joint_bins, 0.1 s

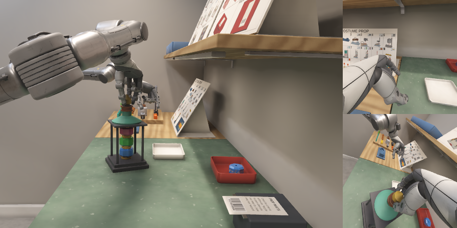R joints 99 70 -68 97 -74 67 -172, 584 -132 227, 1 0 -100, 72 70 1, 27, tips 15 26 134, 26 69 136, 7 69 135, -11 43 71. L joints 88 65 -73 103 74 -50 84, 755 150 161, 7 -53 -84, -99 -12 0, 40, tips 12 -12 134, 16 -89 135, 7 -47 80, -11 -43 71. Torso joints 521. Base. Camera 352 -1077 360, 38 91 -18, 93 -38 3

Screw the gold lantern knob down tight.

134 128 124 132 117 130 153 25 128 132 127 127 127 127 128 126 127 128 128 126 128 128 128 128 128 128 128 98 128 128 128 128 128 128 128 128 128 128 128 128 128 128 128 128
